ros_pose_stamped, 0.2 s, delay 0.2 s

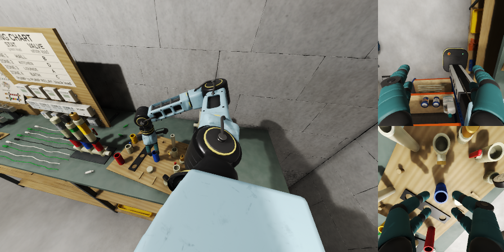R 366 -426 114, 0 0 -100, -55 83 0, 40, tips 19 -28 131, 19 28 131, -19 28 131, -19 -28 131. L 291 259 396, 0 0 -100, 0 -100 0, 112, tips 19 66 131, 19 -66 131, -19 -66 131, -19 66 131. Base. Head -74 43. Camera 74 -81 663, 20 -71 -68, -96 -27 0
right_pose: {position: {x: 0.3660, y: -0.4260, z: 0.1136}, orientation: {x: -0.288, y: 0.958, z: 0.001, w: 0.000}}
right_gripper: {position: 0.0400}
right_thumb: {thumb_x: 0.0186, thumb_y: -0.0280, thumb_z: 0.1311}
right_index: {index_x: 0.0186, index_y: 0.0282, index_z: 0.1312}
right_middle: {middle_x: -0.0186, middle_y: 0.0282, middle_z: 0.1309}
right_ring: {ring_x: -0.0186, ring_y: -0.0278, ring_z: 0.1312}
left_pose: {position: {x: 0.2913, y: 0.2594, z: 0.3960}, orientation: {x: -1.000, y: -0.001, z: 0.001, w: 0.000}}
left_gripper: {position: 0.1117}
left_thumb: {thumb_x: 0.0186, thumb_y: 0.0661, thumb_z: 0.1310}
left_index: {index_x: 0.0186, index_y: -0.0661, index_z: 0.1310}
left_middle: {middle_x: -0.0186, middle_y: -0.0661, middle_z: 0.1310}
left_ring: {ring_x: -0.0186, ring_y: 0.0661, ring_z: 0.1310}
base: {forward: 0.0000, left: 0.0000, turn_left: 0.000}
head: {pan: -1.300, tilt: 0.747}

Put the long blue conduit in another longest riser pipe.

right_pose: {position: {x: 0.3671, y: -0.4251, z: 0.0818}, orientation: {x: -0.289, y: 0.957, z: 0.000, w: 0.001}}
right_gripper: {position: 0.0288}
right_thumb: {thumb_x: 0.0186, thumb_y: -0.0230, thumb_z: 0.1311}
right_index: {index_x: 0.0186, index_y: 0.0232, index_z: 0.1312}
right_middle: {middle_x: -0.0186, middle_y: 0.0232, middle_z: 0.1309}
right_ring: {ring_x: -0.0186, ring_y: -0.0228, ring_z: 0.1312}
left_pose: {position: {x: 0.2913, y: 0.2593, z: 0.3959}, orientation: {x: -1.000, y: -0.001, z: 0.001, w: 0.000}}
head: {pan: -1.297, tilt: 0.747}
